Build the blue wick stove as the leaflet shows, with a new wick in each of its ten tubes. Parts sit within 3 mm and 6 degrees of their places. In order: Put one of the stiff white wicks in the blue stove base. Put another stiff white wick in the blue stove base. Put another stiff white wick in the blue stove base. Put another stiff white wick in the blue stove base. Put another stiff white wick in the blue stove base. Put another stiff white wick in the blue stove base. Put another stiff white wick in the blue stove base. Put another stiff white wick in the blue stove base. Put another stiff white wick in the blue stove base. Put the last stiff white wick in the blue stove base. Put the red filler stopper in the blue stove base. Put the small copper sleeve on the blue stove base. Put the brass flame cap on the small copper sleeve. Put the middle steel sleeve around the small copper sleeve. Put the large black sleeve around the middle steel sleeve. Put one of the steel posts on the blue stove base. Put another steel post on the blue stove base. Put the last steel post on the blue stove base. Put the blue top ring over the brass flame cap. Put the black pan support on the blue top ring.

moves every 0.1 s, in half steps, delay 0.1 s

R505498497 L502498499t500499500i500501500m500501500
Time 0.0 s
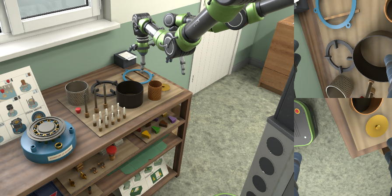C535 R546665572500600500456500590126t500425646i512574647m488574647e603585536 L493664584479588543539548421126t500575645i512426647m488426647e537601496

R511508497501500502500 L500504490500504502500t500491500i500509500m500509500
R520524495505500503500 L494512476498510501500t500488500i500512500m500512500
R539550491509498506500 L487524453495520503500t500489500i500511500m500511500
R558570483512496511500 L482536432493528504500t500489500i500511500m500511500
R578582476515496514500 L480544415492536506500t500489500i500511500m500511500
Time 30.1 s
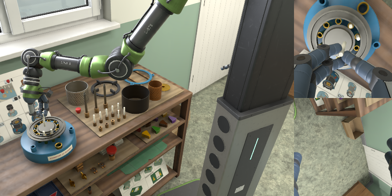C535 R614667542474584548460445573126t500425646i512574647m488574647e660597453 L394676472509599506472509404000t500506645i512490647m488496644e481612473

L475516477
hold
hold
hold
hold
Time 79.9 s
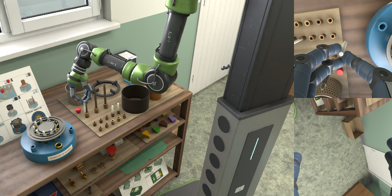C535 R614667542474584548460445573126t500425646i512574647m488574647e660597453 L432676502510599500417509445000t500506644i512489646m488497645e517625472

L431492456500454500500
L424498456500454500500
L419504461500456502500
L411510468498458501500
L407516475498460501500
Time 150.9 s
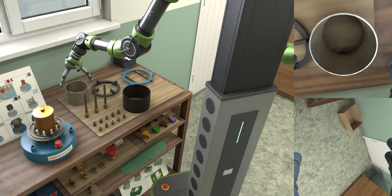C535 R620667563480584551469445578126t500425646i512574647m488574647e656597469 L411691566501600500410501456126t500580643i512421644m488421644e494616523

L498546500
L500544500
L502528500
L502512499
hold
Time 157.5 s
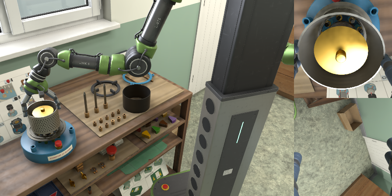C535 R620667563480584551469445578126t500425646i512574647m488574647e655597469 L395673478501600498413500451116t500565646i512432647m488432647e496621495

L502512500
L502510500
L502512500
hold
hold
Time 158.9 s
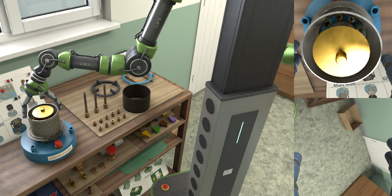C535 R620667563480584551469445578126t500425646i512574647m488574647e656597469 L396673479501600498413500451126t500571646i512426646m488426646e496621495

L584476578502494500500t500523486i500478486m500479487
L595478592502494500500i500485490m500485490
L602480595
L604484594500496500500
L605488592
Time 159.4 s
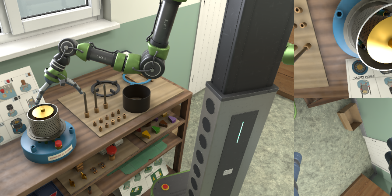C535 R620667563480584551469445578126t500425646i512574647m488574647e656597469 L413668496500600499415500448126t500595632i512405633m488406634e511625498

L607494591
L610498587502498499500
L613504586
L614508582
L614512582
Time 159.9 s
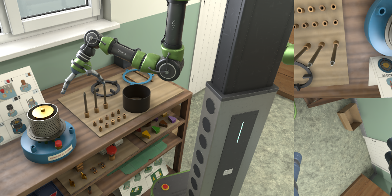C535 R620667563480584551469445578126t500425646i512574647m488574647e656597469 L436667515500600499415499447126t500595632i512405633m488405633e529626496

L614516582
L612520581
L609526585502502500500
L604532588502504500500
L596540594
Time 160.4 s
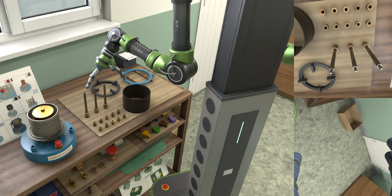C535 R620667563480584551469445578126t500425646i512574647m488574647e656597469 L459671532499600499415499447126t500595632i512405633m488405633e539625488

L589548598502506499500
L580556602502506499500
L570562606500508498500
L562564606500510498500
L553564602500510498500
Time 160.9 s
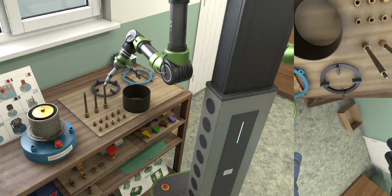C535 R620667563480584551469445578126t500425646i512574647m488574647e656597469 L478683555499600499413498451126t500595632i512405633m488405633e532625487

L542554580502510499500
L529542557502508499500
L517524531
hold
hold
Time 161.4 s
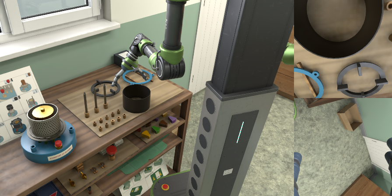C535 R620667564480584551469445578126t500425646i512574647m488574647e656597469 L484691567499600500410499456126t500595632i512405633m488405633e528626494

hold
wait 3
L498502500
hold
hold
hold
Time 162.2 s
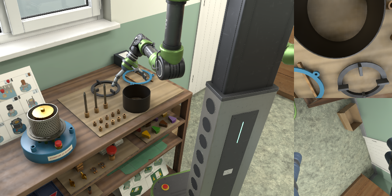C535 R620667563480584551469445578126t500425646i512574647m488574647e656597469 L484691567499600500410500456126t500595632i512405633m488405633e528626494

L511498488500504500500
L524496477500508500500
L541494461500512498500
L550496449500514498500
L545500451500512498500
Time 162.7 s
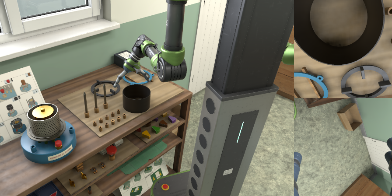C535 R620667563480584551469445578126t500425646i512574647m488574647e656597469 L488691563500600500408500460126t500595632i512405633m488405633e530626490

L532504463500512500500
L517504480
L506502491
hold
hold
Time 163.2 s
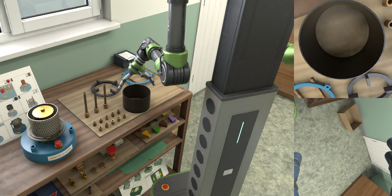C535 R620667563480584551469445578126t500425646i512574647m488574647e656597469 L493691557500600500406500466126t500595632i512405633m488405633e532624481

hold
hold
L502514499
L502528499
L502540500
L500542500
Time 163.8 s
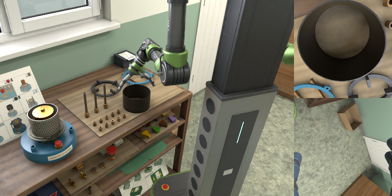C535 R620667563480584551469445578126t500425646i512574647m488574647e656597469 L494694557500600500406500466126t500595632i512405633m488405633e531624481

L500538500
L500532500
L500522500
hold
hold
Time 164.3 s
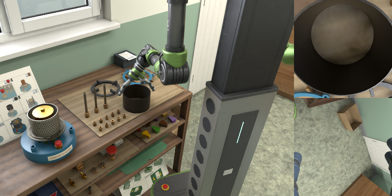C535 R620667563480584551469445578126t500425646i512574647m488574647e656597469 L494701557500600500406500466126t500595632i512405633m488405633e531625482

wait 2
Lt500494504i500505503m500505502
hold
Lt500494504i500505503m500505503
Lt500496503i500504503m500504503
Li500505504m500503503
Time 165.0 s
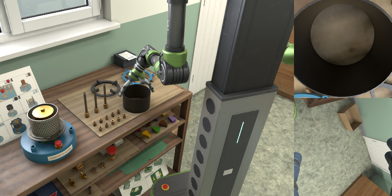C535 R620667563480584551469445578126t500425646i512574647m488574647e656597469 L494701557500600500406500466126t500590636i512409635m488410635e531625482

Lt500498502m500504503
Lt500497503i500505504m500504503
Lt500496503i500506504m500505503
Lt500499500i500502501m500500501
Lt500488505i500510504m500508504
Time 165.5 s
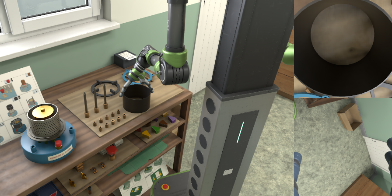C535 R620667563480584551469445578126t500425646i512574647m488574647e656597469 L494701557500600500406500466126t500587639i512414640m488414639e531625482

Lt500475509i500520507m500518507
Lt500466511i500527510m500526509
L500492500t500467510i500526509
L498476500
L495448497500498498500
L489418493500494500500
L482396483498492500500
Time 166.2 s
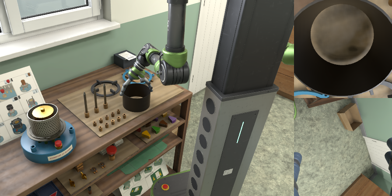C535 R620667563480584551469445578126t500425646i512574647m488574647e656597469 L493698557500600500406500466126t500583640i512416640m488416640e531625481

L469384474498490500500
L454382462498490500500
L442388453500490500500
L430396443500490500500
L423406438500490500500
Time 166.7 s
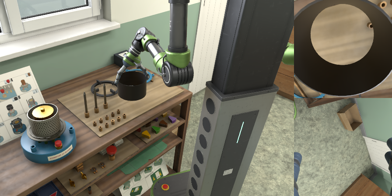C535 R620667563480584551469445578126t500425646i512574647m488574647e656597469 L486675551501600500409501460126t500583640i512416640m488416640e535624479

L415414434498490501500
L412420431498490501500
L409426428498490501500
L405430427500492502500
L403434426500492502500
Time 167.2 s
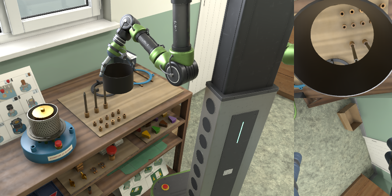C535 R620667563480584551469445578126t500425646i512574647m488574647e656597469 L469656537501600500412501453126t500583640i512416640m488416640e539624484

L399438425
L397442427498496501500
L393448426
L391458425
L389470425500502502500
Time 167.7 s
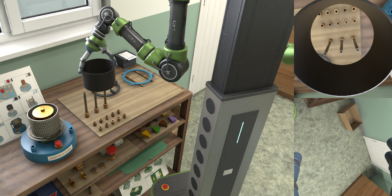C535 R620667563480584551469445578126t500425646i512574647m488574647e656597469 L448644521501600500414501450126t500583640i512416640m488416640e531626495

L387484424500504502500
L388496421
L391508417500504502500
L396518414
L400526411
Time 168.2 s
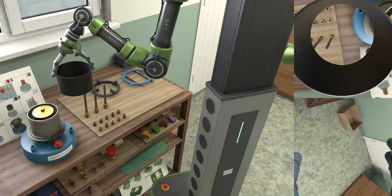C535 R620667563480584551469445578126t500425646i512574647m488574647e655597469 L424641505501600500413501451126t500583640i512416640m488416640e514625500

L403532410
L407536411
L412538414
L426536426
L446532445
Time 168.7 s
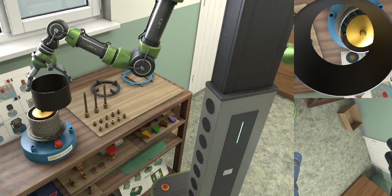C535 R620667563480584551469445578126t500425646i512574647m488574647e655597469 L403648486501600500412501452126t500583640i512416640m488416640e499622496

L467524467498498501500
L485512486
hold
hold
hold
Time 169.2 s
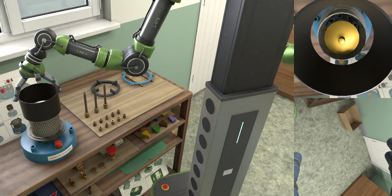C535 R620667563480584551469445578126t500425646i512574647m488574647e655597469 L396653478501600499413500451126t500583640i512416640m488416640e494620494

hold
Li500527509
hold
L504496501
L505496503
hold
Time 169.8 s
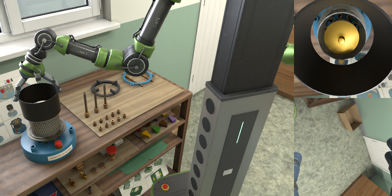C535 R620667563480584551469445578126t500425646i512574647m488574647e655597469 L396653478500600499413500451126t500583640i512416640m488416640e494620494

hold
hold
hold
L502524500
L500552500
L502574500
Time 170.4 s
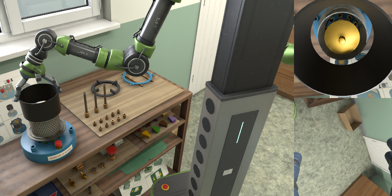C535 R620667563480584551469445578126t500425646i512574647m488574647e655597469 L396655478500600499413500451126t500583640i512416640m488416640e494620494

L502578500
L502580500
L502576500
L502558500
L504538501
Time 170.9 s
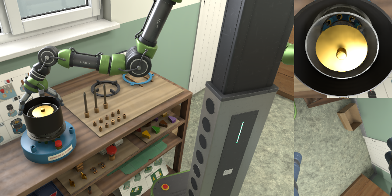C535 R620667563480584551469445578126t500425646i512574647m488574647e655597469 L396672478501600499413500451126t500583640i512416640m488416640e496621495

L502520500
L504512501
L502510500
L502510500
hold
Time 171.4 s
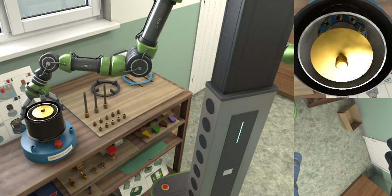C535 R620667563480584551469445578126t500425646i512574647m488574647e655597469 L396677478500600499413500451126t500583640i512416640m488416640e497621495

L502502500
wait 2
Lt500485506i500513506m500512505
L502498500t500499500i500500501m500500501
L502496500t500501499i500499499m500499499
L502492500t500502498i500498498m500498498
L502478500t500503498i500497497m500497497
L502464500502500500500t500507496i500493495m500493495
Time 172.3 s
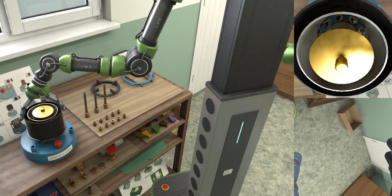C535 R620667563480584551469445578126t500425646i512574647m488574647e656597469 L396677478500600499413500451126t500586638i512414639m488414639e497621495

L502454500t500507496i500493496m500493496
L502454500t500506497i500495497
L502466500t500503498
Lt500502499i500499499m500499499
Lt500501499i500499499
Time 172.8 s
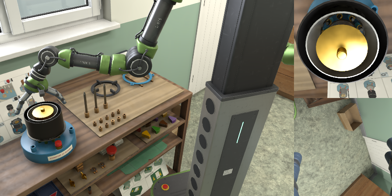C535 R620667563480584551469445578126t500425646i512574647m488574647e656597469 L396669478500600500413500451126t500594633i512407634m488407634e497621494

hold
hold
L511488513500496500500t500492505i500509506m500509506
L520476528500492500500t500488509i500512509m500512509
L529466540500488498500t500488509i500512508m500512508
L532460547500488498500t500489507i500513508m500512508
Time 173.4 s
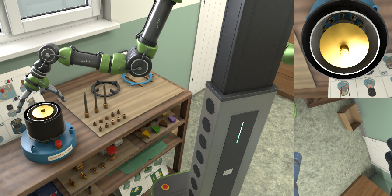C535 R620667563480584551469445578126t500425646i512574647m488574647e656597469 L397667480500600500414500449126t500589637i512412638m488412638e497621495

L533460549499490498500t500487506i500513506m500513506
L533460549500490498500t500487504i500512504m500512504
L535464552500492498500t500490502i500510502m500512502
L536470552500492498500t500487500i500513500m500513500
L538478553500492498500t500488500i500512500m500512500
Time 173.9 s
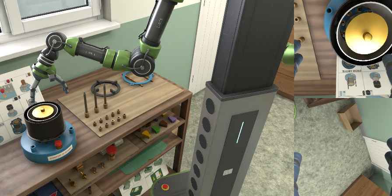C535 R620667563480584551469445578126t500425646i512574647m488574647e656597469 L403659490501600500418501443123t500570646i512430647m488431647e501622498

L538488553500494498500t500488500i500512500m500511500
L536500552500494498500t500488500i500512500m500512500
L535510550t500488500i500512500m500512500
L535518550500498498500t500488500i500512500m500511500
L535526548t500488500i500512500m500512500
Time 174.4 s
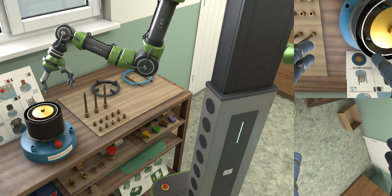C535 R620667563480584551469445578126t500425646i512574647m488574647e656597469 L411658502502600500421502439082t500550646i512451647m488451647e507624500

L535532548501500496500t500488500i500512500m500512500
L535534550t500488500i500512500m500512500
L535536550t500488500i500512500m500512500
L535536550502498499500t500488500i500512500m500512500
L535536550t500488500i500512500m500512500
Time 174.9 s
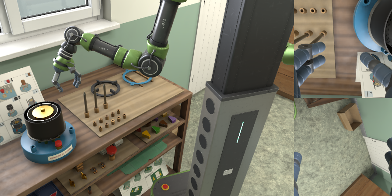C535 R620667563480584551469445578126t500425646i512574647m488574647e656597469 L418665513504600500421503439047t500532646i512468647m488468647e512625501

L535536550t500495500i500505500m500505500
L533536549500500498500t500491497i500507498m500507498
L533536549t500496500i500503500m500504500
L533536549500500498500t500493498i500505499m500505499
L532536547t500484494i500513496m500513496
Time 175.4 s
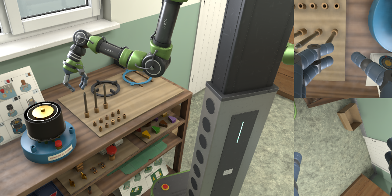C535 R620667563480584551469445578126t500425646i512574647m488574647e656597469 L424672522505600501421505438025t500520644i512479646m488479646e515625502

L526538537500500498500t500499500i500501500m500501500
L518538525t500493498i500506498m500507498
L511542513t500509504i500496503m500495503
L505542505i500497502
L502532500m500496502
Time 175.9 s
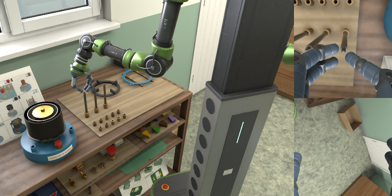C535 R620667563480584551469445578126t500425646i512574647m488574647e656597469 L429680530506600501421505438010t500512643i512485645m488486645e517625502

L500516500502500500500
hold
hold
hold
hold
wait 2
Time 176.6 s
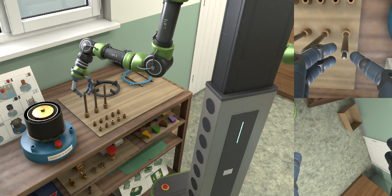C535 R620667563480584551469445578126t500425646i512574647m488574647e656597469 L429685530506600502421506438021t500520645i512482647m488482647e517625502

L500500498
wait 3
L500500500t500496500i500504500m500505500
L500504502t500495500i500505500
Lt500495500i500505500m500506500
Lt500495500i500505500m500506500
Lt500495500i500505500m500506500
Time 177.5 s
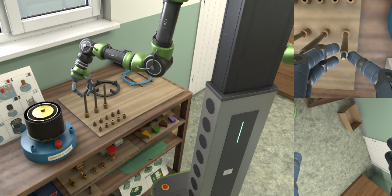C535 R620667563480584551469445578126t500425646i512574647m488574647e656597469 L429685530506600502421506438011t500515645i512486647m488487647e517625502

Lt500495500i500505500m500506500
Lt500500499i500501500m500506500
Lt500497499i500503499m500502499
Lt500493497i500506497m500503497
Lt500489495i500509496m500505496
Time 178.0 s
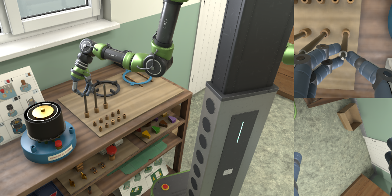C535 R620667563480584551469445578126t500425646i512574647m488574647e656597469 L429685530506600502421506438004t500512645i512489647m488495646e517625502

hold
Li500511496m500504499
Lt500493497
L500494498
L500478498
L500458498
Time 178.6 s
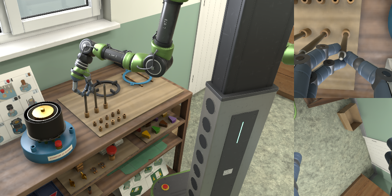C535 R620667563480584551469445578126t500425646i512574647m488574647e656597469 L429685530506600502421506438000t500509644i512488647m488499644e517625502

L491444496500494500500
L478438488500488500500
L450434475500482498500
L425432461500478498500
L402432447500476498500
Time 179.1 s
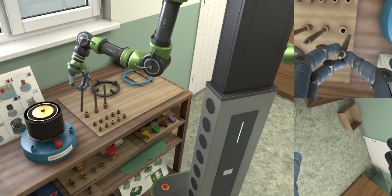C535 R620667563480584551469445578126t500425646i512574647m488574647e656597469 L426675528506600502425506434000t500509644i512488647m488499644e514625503

L391438440500474498500
L389446433499472498500
L387454431500472498500
L388464427500474498500
L389474425500476498500t500493498i500512495
